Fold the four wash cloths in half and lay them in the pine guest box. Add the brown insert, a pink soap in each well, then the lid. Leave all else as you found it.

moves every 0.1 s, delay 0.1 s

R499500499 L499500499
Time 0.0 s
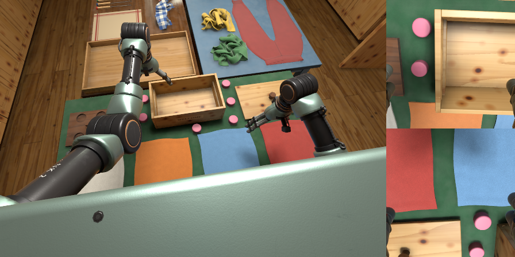C565 R575662328500600500401500484126t500425646i512574647m488574647e601618254 L459654370500600500599500516126t500575645i512426647m488426647e457600291

B497502500
B488506500
B475512500
B462518500
B452523500
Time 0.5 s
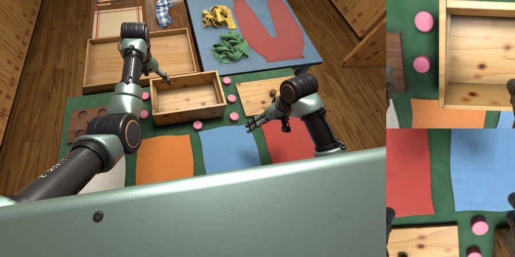C566 R575662326500600499401500484126t500425646i512574647m488574647e601618253 L459654369500600499599501516126t500575645i512426647m488426647e457600290

B445526500
L499500497 B441528500
B440529500
B443528500
B449525500
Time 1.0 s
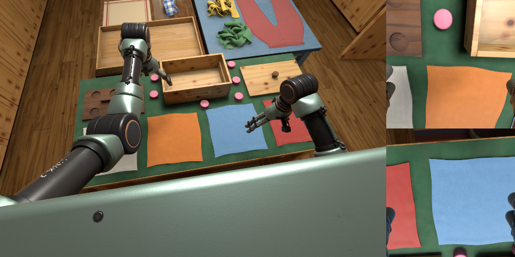C565 R575662328500600500401500484126t500425646i512574647m488574647e602618257 L459654370500600500599500516126t500575645i512426647m488426647e458600294

B458520500
B467515500
B480509500
hold
hold
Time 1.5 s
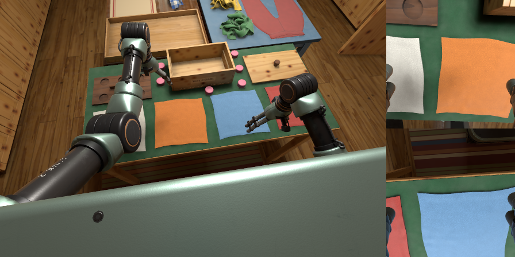C565 R575661329500600500401500484126t500425646i512574647m488574647e601619257 L460653372500600500599500516126t500575645i512426647m488426647e457600294

hold
hold
hold
R499499495
hold
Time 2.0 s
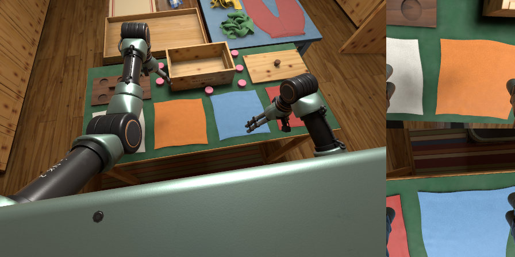C565 R575662328500600500401500484126t500425646i512574647m488574647e601618254 L459654370500600500599500516126t500575645i512426647m488426647e457600290

hold
hold
hold
hold
B494500500
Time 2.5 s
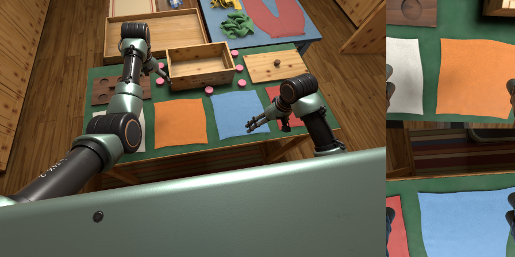C565 R575662328500600500401500484126t500425646i512574647m488574647e601618254 L459654370500600500599500516126t500575645i512426647m488426647e457600291

B480500500
B465500500
B456500500
B459500500
B472500500
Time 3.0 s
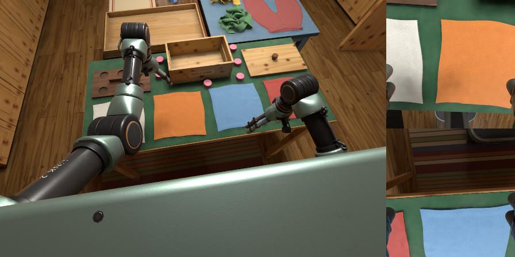C565 R576662326500600499401500484126t500425646i512574647m488574647e602618251 L460654369500600499599500516126t500575645i512426647m488426647e458601288

hold
hold
hold
hold
hold
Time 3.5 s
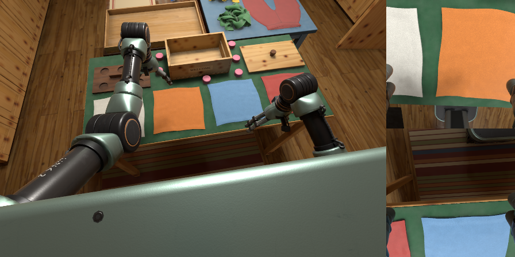C565 R575662327500600499401500485126t500425646i512574647m488574647e601618252 L459655370500600499599500516126t500575645i512426647m488426647e457600289

hold
hold
hold
hold
hold
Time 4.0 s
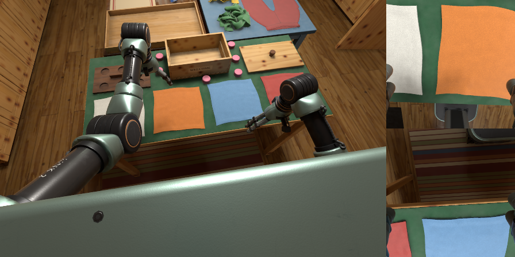C565 R575662328500600500401500484126t500425646i512574647m488574647e601618255 L459654371500600500599500516126t500575645i512426647m488426647e457600291

hold
R500504497e501503501 L500503497e500503501
R500511497e500511502 L500511497e500510501
R499518499e500518502 L499519498e499516502
R499519500e500519503 L499520500e499517502
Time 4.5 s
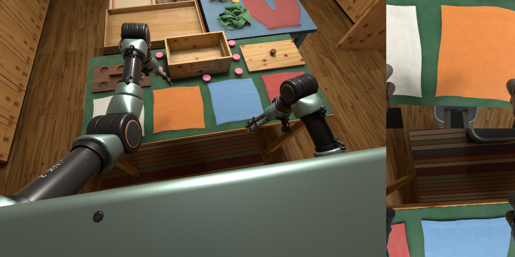C565 R575662328500600500401500484126t500425646i512574647m488574647e601617254 L460654371500600500599500516126t500575645i512426647m488426647e457599291

R499514500e500514502 L499513500e500512502
L499506499
hold
hold
hold
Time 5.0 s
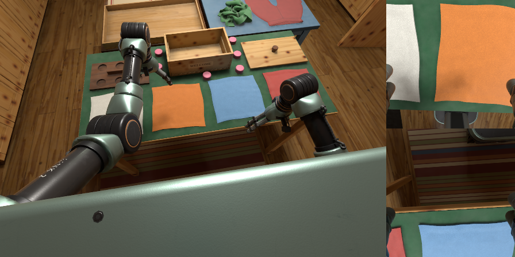C565 R575662328500600500401500484126t500425646i512574647m488574647e601618254 L459654370500600500599500516126t500575645i512426647m488426647e457600291

hold
R494500506500503500500t500506500i500494500m500494500 L498501499500503500500t500493500i500507500m500507500
R488500512500506500500t500512500i500488500m500488500 L497501498500506500500t500488500i500512500m500512500
R482500518500510500500t500511500i500489500m500489500 L495501498500510500500t500489500i500511500m500511500
R478501521500512500500t500509499i500490499m500490499 L493501498500512500500t500491500i500511500m500511500
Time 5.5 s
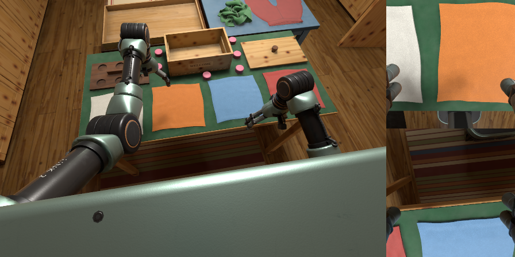C565 R572662331500600500401500490113t500434646i512564647m488564647e597621256 L459654370500600500600500510113t500566646i512436647m488436647e456600291

R476501523500513500500t500507500i500490500m500490500 L494502498500513500500t500493500i500511500m500511500
R477501523500513499500t500506500i500489500m500489500 L495502497500513500500t500494500i500511500m500511500
R477501523501513499500t500506500i500488500m500488500 L495502497500513500500t500494500i500511500m500511500
R477501521501513500500t500507500i500489500m500489500 L495503497500513500500t500494500i500511500m500511500
R477501520501513500500t500507500i500489500m500489500 L496504497500513500500t500493500i500511500m500511500
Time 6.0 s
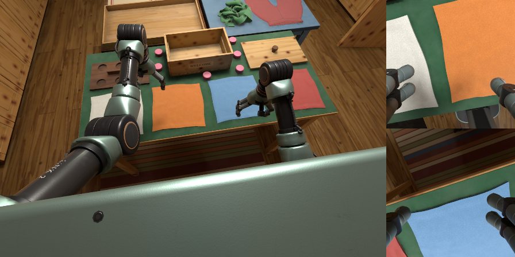C565 R561662343500600499401500513086t500445646i512548647m488548647e577626267 L456655369500600500599500487086t500555646i512452647m488452647e456601290

R478501520500513500500t500508500i500488500m500488500 L497504497500513500500t500492500i500511500m500511500
R478502520500514500500t500508500i500488500m500488500 L497503498500514500500t500491500i500512500m500512500
R479502518501513500500t500509500i500489500m500489500 L497504498500513499500t500491500i500511500m500511500
R479502517501513500500t500509500i500495500m500495500 L497504498500513499500t500491500i500505500m500505500
R479502516501513500500t500511500i500496500m500496500 L498505497500513500500t500490500i500504500m500504500
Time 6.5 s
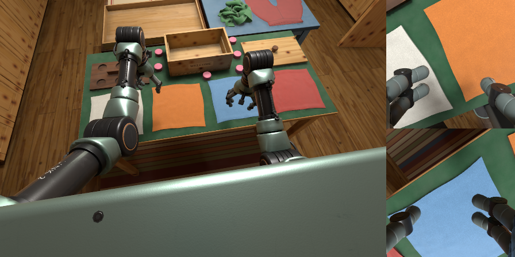C565 R550663353500600500407500536057t500457646i512531647m488531647e563625276 L455656369500600499593500464057t500543646i512468647m488468647e455602289

R479503515500513500500t500512500 L499504497501513500500t500489500
R479503514500513500500t500504499i500494499m500494499 L499505497501513500500t500496499i500506499m500506499
R480503513501513500500t500503500i500499500m500499500 L499505498500513500500t500497500i500501500m500501500
R480503513501514500500t500502500 L499507497500514500500t500494499i500504499m500504499
R481503512500513500500t500503500 L499506498500513500500t500497500i500499500m500499500
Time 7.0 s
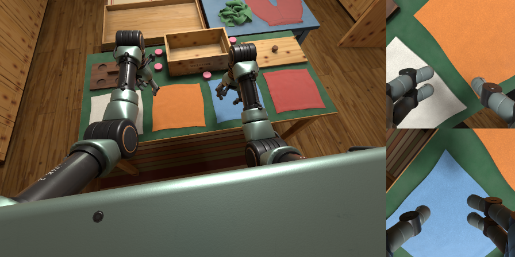C565 R540664361500600500418500557042t500468646i512527647m488527647e553621283 L454659368500600500582500443043t500532646i512473647m488473647e454604288

R481503511500513500500i500501500m500501500 L499507497500513500500
R481503509501513500500 L500506498500513500500
R481504509501514500500 L500508497500514500500
R482504508500513500500 L500507498500513500500
R482504507500513500500 L500508497500513500500
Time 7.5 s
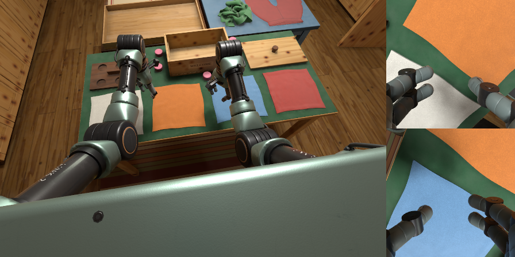C565 R530666367500600500434500575041t500470646i512528647m488528647e546617288 L454662367500600500566500425040t500530646i512472646m488472646e454604287

R482504505500513500500 L500507498500513500500
R482504504501513500500 L500508497500513500500
R483506503501513500500 L500509498500513500500
R483508503501513500500 L501511497500513500500
R484511503500513500500 L502514498501513500500
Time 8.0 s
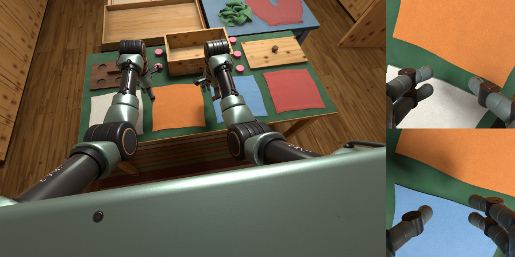C565 R521668370500600500453500588041t500470646i512528647m488528647e540614292 L454666367500600499547500412040t500530646i512472646m488472646e454605287

R484514503500513500500 L503517498501513500500
R484517502500513500500 L505520498500513500500
R484519501500514500500 L506521498500513500500
R484521500501514501500 L506523498500514500500
R485520500501513501500 L506523498500513500500
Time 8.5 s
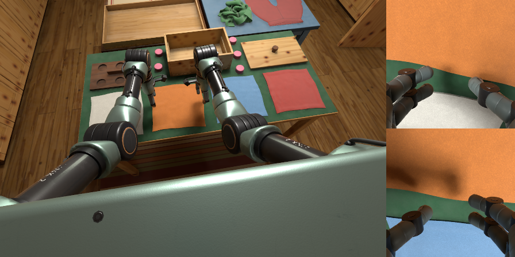C565 R513676371501600499475501597041t500470646i512528647m488528647e536609295 L456676366500600500525500403041t500530646i512472646m488472646e454604287

R488517499500510500500 L505519498500510500500
R492511499500507500500 L503513498501507499500
R496506498 L502507498501504499500
R499502499
hold
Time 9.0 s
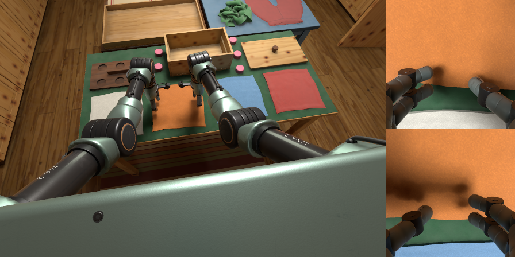C565 R508683371500600500488501599041t500470646i512528647m488528647e534606298 L458683366500600500511500401041t500530646i512472646m488472646e454603289

L500500499
hold
hold
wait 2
R501501498 L500500498
hold
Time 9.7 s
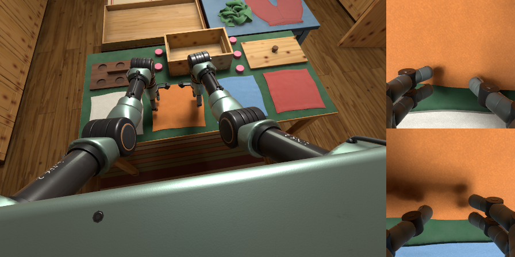C565 R508683371500600500488500599041t500470646i512528647m488528647e534606298 L458683366500600500512500401041t500530646i512472646m488472646e454603289

hold
hold
R500502499 L500502499
R500505499 L500505498
R500508499 L500508498
R500509499 L500509498
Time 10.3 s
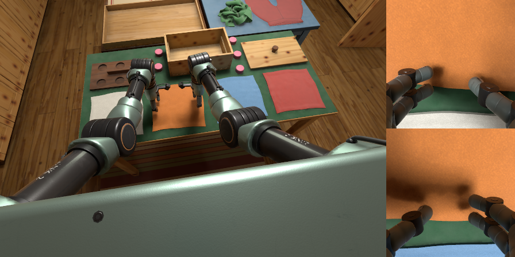C565 R508684371500600500488500599041t500470646i512528647m488528647e534606298 L458684366500600500512500401041t500530646i512472646m488472646e454603289

R500510499 L500510499
R500510499 L500510499
R500508499 L499508499
R500505499 L499505498
L500503498
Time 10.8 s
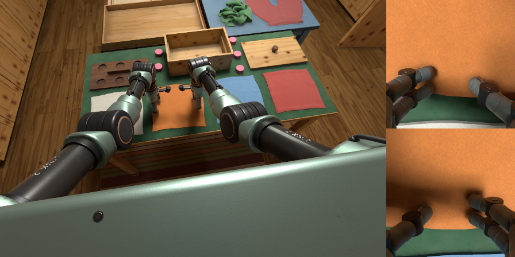C565 R508688371500600500488500599041t500470646i512528647m488528647e535604301 L458688366501600500512500401040t500530646i512472646m488472646e452599292

Li500499500m500499500
R500502499
hold
hold
R501503499 L499503498i500498501m500498501
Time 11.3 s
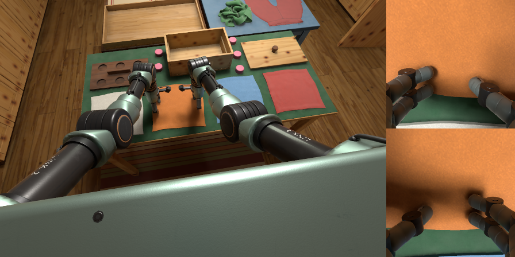C565 R508689372500600500488500599041t500470645i512528647m488528647e535604302 L458689366500600500512500401041t500530646i512472646m488472646e452599293

L499504498t500499500
R500503499
hold
hold
R500503498501500500500t500504500i500496500m500496500 L500504498501500501500t500495500i500503501m500503501
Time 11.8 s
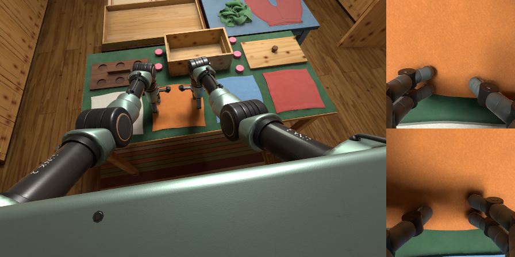C565 R508689372500600500488500599041t500470645i512528646m488528646e534603303 L458689366501600500512500401041t500530646i512472647m488472646e452598294

R500503498502500500500t500505500i500495500m500495500 L500504498502500501500i500505500m500504500
R501503498502500500500i500495500 Lt500498500i500505500m500505500
Rt500505500i500495500m500495500 Lt500500499i500506500m500506500
Rt500506500i500495500m500495500 Li500506500
Rt500501500i500495500m500495500 Li500506500m500506500
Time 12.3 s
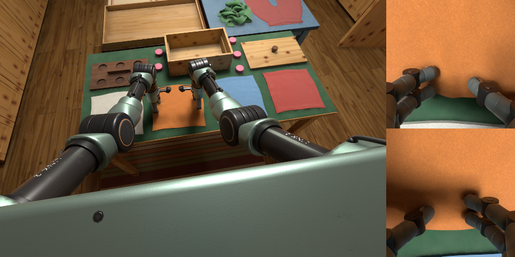C565 R508689372500600502488498599033t500473646i512523647m488524647e535606300 L458689367500600502512502401035t500529645i512477647m488477647e453601292

Ri500495500m500495500 Lt500501500i500506499m500506499
Ri500495500m500495500 Li500507499m500506499
Ri500495500m500495500 L500504496m500506500
Ri500494500m500495500 Li500506500m500505500
Ri500494500m500494500 Li500505500m500505500
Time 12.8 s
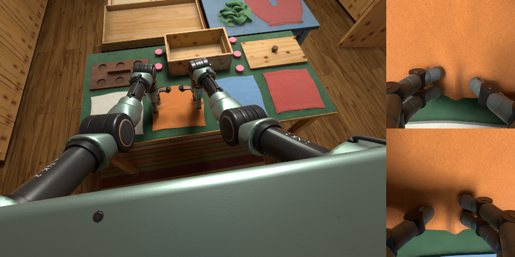C565 R508689372500600502488498599028t500472646i512517647m488518647e535606300 L458689367500600503512503401030t500530645i512483647m488483647e453601291

Ri500494500m500494500 Li500505500m500506500
Ri500494499m500494499 Li500506500m500506500
Ri500493499m500494499 Li500506500m500506500
Ri500494499m500494499 Li500506499m500507499
Ri500494500m500495500 Li500507499m500507499
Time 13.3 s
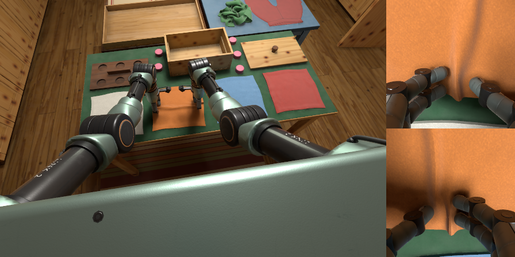C565 R508689372500600502488498599021t500472646i512509647m488510646e535606300 L458688367500600503512503401025t500530645i512489647m488489647e453601291

Ri500495500m500495500 Li500507499m500507499
Ri500494500m500495500 Lm500506500
Ri500494500m500495500 Li500506500m500505500
Rm500495500 Li500505500m500506500
Rt500506499i500495498m500497499 Lt500497500i500503499m500504499
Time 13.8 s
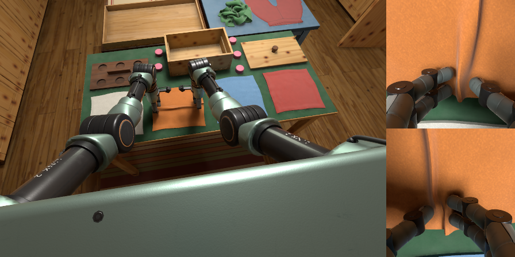C565 R508689372500600502488498599015t500472646i512503648m488504647e534606300 L458688367500600503512503401018t500530645i512496647m488496647e453601291

Rt500516495i500489494m500491495 Lt500487497i500509495m500510495
Rt500523492i500484491m500485492 Lt500479494i500514492m500515492
Rt500522492i500485492m500485492 Lt500478492i500515492m500516491
Li500512494
Rt500519492 Lt500483494
Rt500519492i500486492m500486493
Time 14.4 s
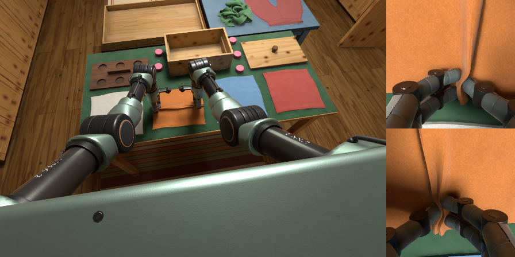C565 R508689372500600502488498599002t500480644i512498645m488499645e535606300 L458689366500600502512502401001t500521644i512503644m488504644e453601291

R500502499 Li500512494m500513494
R500501499 L499501499t500483494
Lm500513493
R501501499 L499500498t500482493i500512494
R501500499
Lt500481493
Li500513493
hold
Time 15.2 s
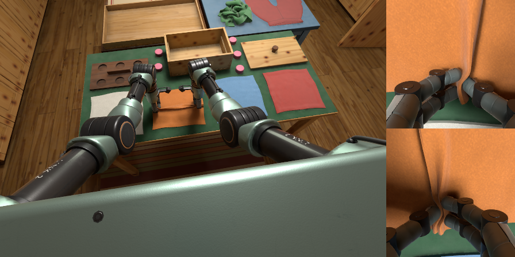C565 R508689371500600502488498599001t500480644i512498645m488499645e535606299 L458688366500600502512502401000t500522644i512504644m488504645e453602290

hold
R500500499
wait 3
R501496500 L500496499
R501490500 L500490499
R500484501 L500484500
R500480502 L499480500
R500478503 L500478501
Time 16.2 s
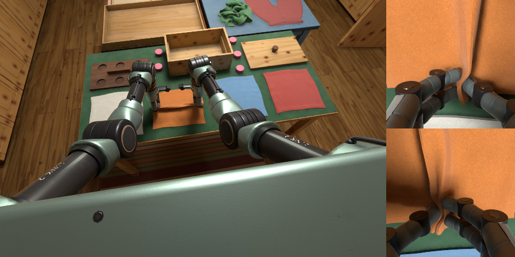C565 R508685372500600502488498599001t500480644i512498645m488499645e534607297 L458685366500600502512502401000t500522644i512504645m488504645e454604288

R500479502 L500478501
R500479503499499500500 L499478502500499500500
R500479503 L499479501499499500500
R500478504499499500500 L499479502499499500500
R499478503 L499478502
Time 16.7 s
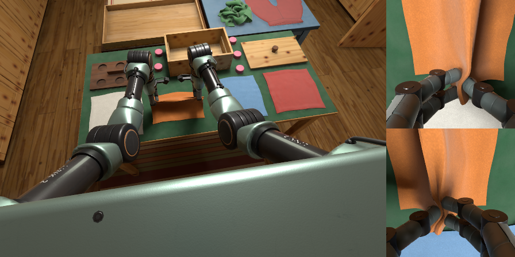C565 R508674374500600502488498599001t500480644i512498645m488499645e533607297 L458674367500600502513502401000t500521644i512504645m488504645e456605286

R499478503499499500500 L499478502499499500500
R500479503 L499479502499499500500
R500479504500498500500 L499479503
R500479505 L499479503499499500500
R500479505 L499479504500499500500
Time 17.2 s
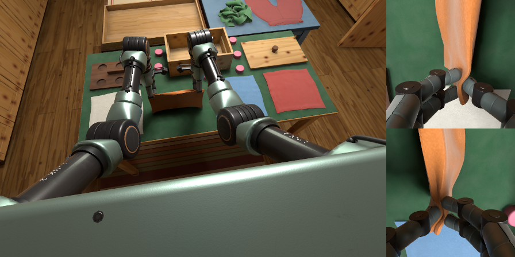C565 R507662376500600501486499599001t500480644i512498645m488499645e533604299 L458662368500600501514501401000t500521644i512504645m488504645e456603288

R499480505 L499479504
R499479505 L499480503501500500500
R500479505501500500500 L499480504
R500480505502500500500 L499480505502500501500
R499480506 L499479506
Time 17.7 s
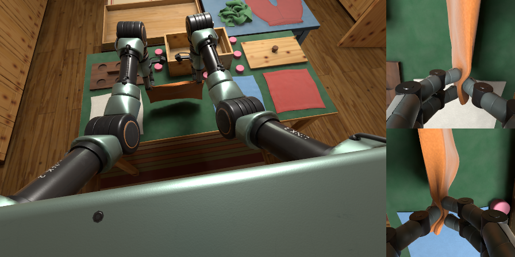C565 R507652379499600501485499599001t500480644i512498645m488499645e532601302 L457652371500600501515501401000t500521644i512504645m488504645e456601290

R499480506502499500500 L499480505502500500500
R500480507 L498480506
R500480507502500500500 L498480507501500500500
R500479508 L498480508501500501500
R499480508502500500500 L499480508502500501500
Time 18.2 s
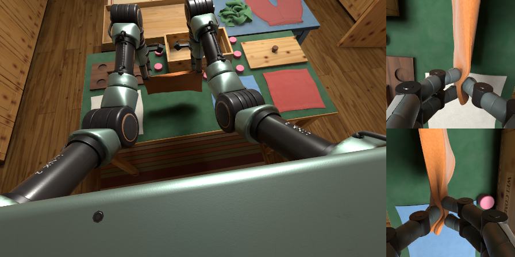C565 R506641383499600504485496599001t500480644i512498645m488499645e531597305 L457641375500600504515504401000t500521644i512504645m488504645e456597294

R499481508 L499481507
R499480508 L498480507502500500500
R500481508501500500500 L498481508
R500485506502500500500 L498485507502500500500
R500490504 L499490504
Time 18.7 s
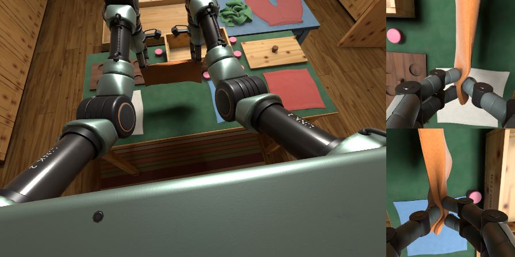C565 R505631388499600506485494599001t500480644i512498645m488499645e531591310 L456631380499600507515507401000t500521644i512504645m488504645e455591297

R500495501 L499495501
hold
hold
L500501498
R501500499
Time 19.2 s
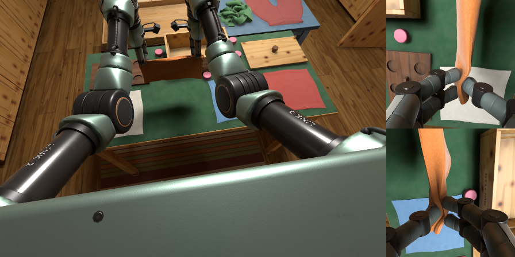C565 R505628389499600508485492599001t500480644i512498645m488499645e530589311 L456628381499600508515508401000t500521644i512504645m488504645e455589299

hold
hold
hold
hold
hold
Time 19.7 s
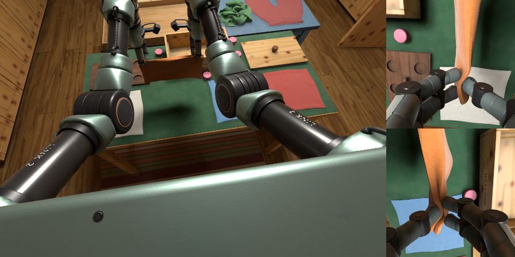C565 R505628389499600508485492599001t500480644i512498645m488499645e530589311 L456628381499600508515508401000t500521644i512504645m488504645e455589299

hold
hold
hold
hold
hold
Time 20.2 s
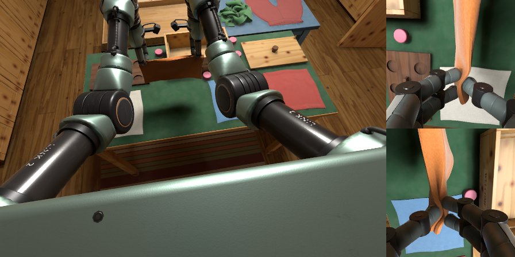C565 R505628389499600508485492599001t500480644i512498645m488499645e531589311 L456628381499600508515508401000t500521644i512504645m488504645e455589299

hold
hold
hold
hold
hold
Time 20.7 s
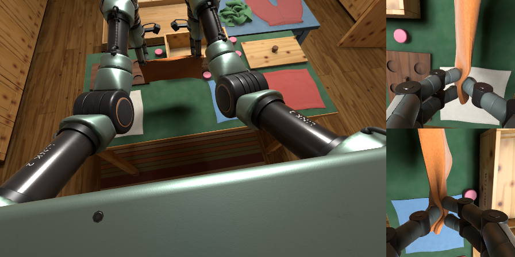C565 R505628389499600508485492599001t500480644i512498645m488499645e531589311 L456628381499600508515508401000t500521644i512504645m488504645e455589299

hold
hold
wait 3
B501499500
B506497500
B515492500
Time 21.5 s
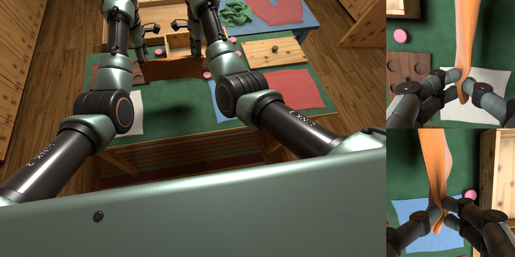C565 R505628390499600508485492599001t500480644i512498645m488499645e531589311 L456628381499600508515508402000t500521644i512504645m488504645e455589299

B525487500
R502503503 B534483500
B542479500
B549476500
B553473500
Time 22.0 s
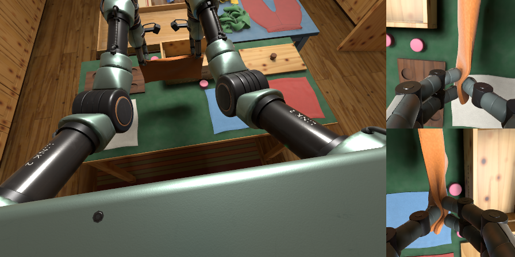C565 R505628390499600508485492599001t500480644i512498645m488499645e530588309 L456628382499600508515508401000t500521644i512504645m488504645e454589297

B556472500
B558470500
B559470501
B557471501
B556472500
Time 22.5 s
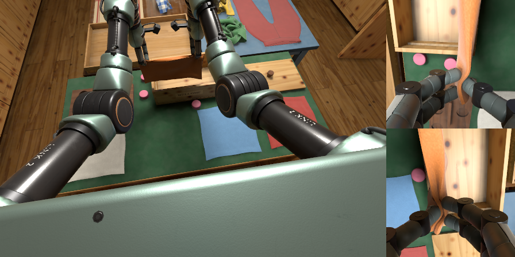C565 R505628389499600508485492599001t500480644i512498645m488499645e529589308 L455628381499600508515508401000t500521644i512504645m488504645e453589295

B550474500
B544477500
B538481500
B531485500
B521490500
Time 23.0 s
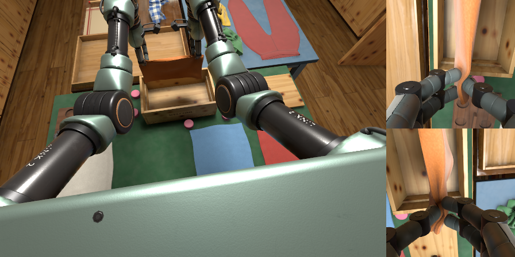C565 R505628389499600508485492599001t500480644i512498645m488499645e529589308 L455628381499600508515508401000t500521644i512504645m488504645e454589296

B511494500
hold
hold
hold
hold
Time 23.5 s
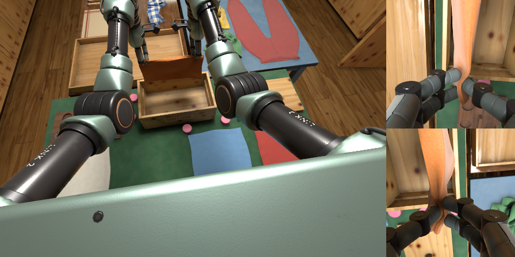C565 R505628389499600508485492599001t500480644i512498645m488499645e530589311 L456628381499600508515508402000t500521644i512504645m488504645e455590299

hold
hold
hold
hold
hold
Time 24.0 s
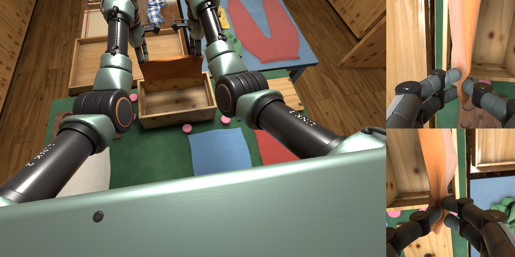C565 R505628389499600508485492599001t500480644i512498645m488499645e530589311 L456628381499600508515508401000t500521644i512504645m488504645e455589298

hold
hold
hold
hold
hold
